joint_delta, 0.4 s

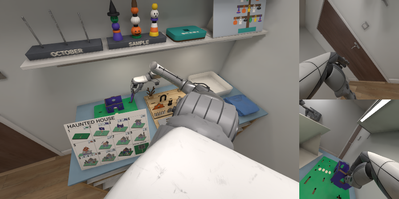R joints -3 56 13 88 108 -62 -58, 526 -539 976, 26 33 -91, 71 57 41, 0, tips 17 44 134, 18 59 135, 7 49 68, -11 47 60. L joints -10 52 -20 132 -7 -50 57, 520 353 1042, 46 0 -89, -89 1 -46, 104, tips 9 10 133, 25 -112 135, 6 -113 135, -11 -113 131. Torso joints 872. Base. Head -58 47. Camera 95 -69 1570, 36 -58 -73, -85 -53 0

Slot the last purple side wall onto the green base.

R653447426338479423345500t503529485i506470484m500500500r500500500 L498500501502499501500500 B500500500
